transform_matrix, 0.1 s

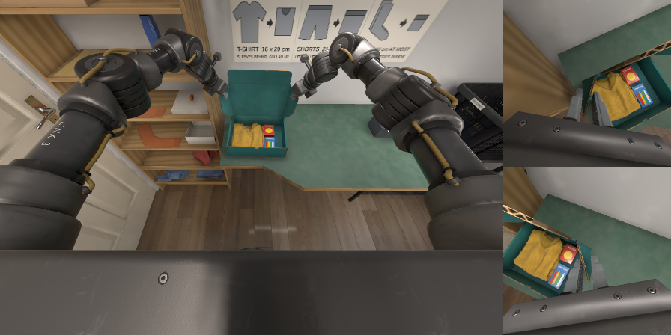R 792 -194 252, 50 21 -84, 55 -83 12, 16. L 806 127 250, 48 -25 -84, -61 -78 -12, 18. Base. Head 0 57. Camera 120 0 711, 54 0 -84, 0 -100 0
right matrix: 0.669 0.551 0.500 0.792 0.526 -0.825 0.206 -0.194 0.526 0.125 -0.841 0.252; gripper: 0.016
left matrix: 0.628 -0.613 0.480 0.806 -0.574 -0.781 -0.246 0.127 0.525 -0.121 -0.842 0.250; gripper: 0.018
base: 0.000 0.000 0.000
head: 0.000 1.002

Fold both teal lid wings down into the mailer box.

right gripper: 0.011
left matrix: 0.628 -0.613 0.480 0.807 -0.574 -0.781 -0.246 0.127 0.526 -0.121 -0.842 0.250; gripper: 0.011
